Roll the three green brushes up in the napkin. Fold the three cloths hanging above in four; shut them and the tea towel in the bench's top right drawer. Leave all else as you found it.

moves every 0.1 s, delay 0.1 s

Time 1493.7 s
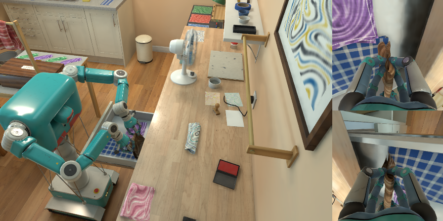C543 R437785472545589500449526582005t500490621i508500620m500508620r489500621e375751413 L443786505542589483579474556008t500511622i509500621m500490621r490500622e411735586

R490506502 L490506503
R490507502500500501500 L491506502500500501500
R491506502 L491506501
R491506502501500501500 L491507502501500501500
R491506502501500501500 L491506502501500501500
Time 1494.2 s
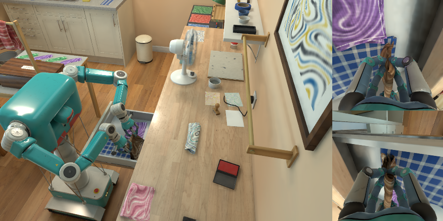C543 R433789473544590500449525582005t500490621i508500620m500508620r489500621e373754413 L438790506540590483579475556008t500511622i509500621m500490621r490500622e410738587

R491506502500500502500 L491506502500500501500
R492506502 L491506502500500501500
R492506502500500501500 L492506502500500501500
R492505501 L492505501500500501500
L494503501500500501500
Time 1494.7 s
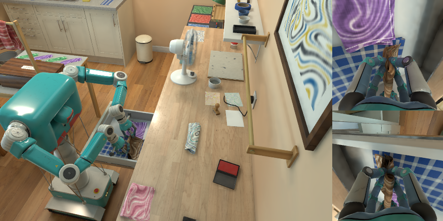C543 R429793474541591500448523582005t500490621i508500620m500508620r489500621e372756412 L434794507538591484580476556008t500511622i509500621m500490621r490500622e410740588

R497500501
hold
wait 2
R497501500501500501500 L497501500500500501500
R494503500501500502500 L495503501501500502500
R493504501500500503500 L493505501501500502500
